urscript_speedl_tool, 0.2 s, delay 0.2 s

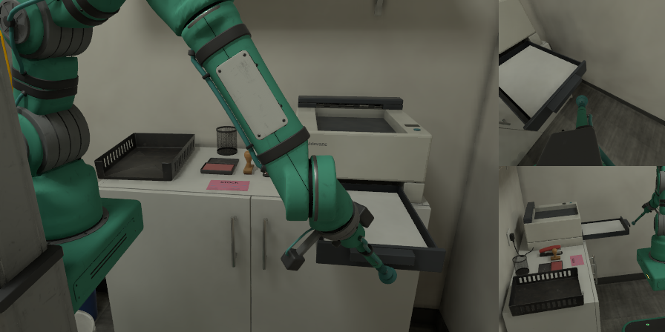R 253 430 575, 57 74 37, 55 -1 -83, 40. Camera 1266, 0 35 94, 100 0 0

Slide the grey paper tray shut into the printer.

speedl(in_tool([0.006, -0.010, 0.005, 0.00, 0.00, 0.00]), a=5)
rq_move(0)
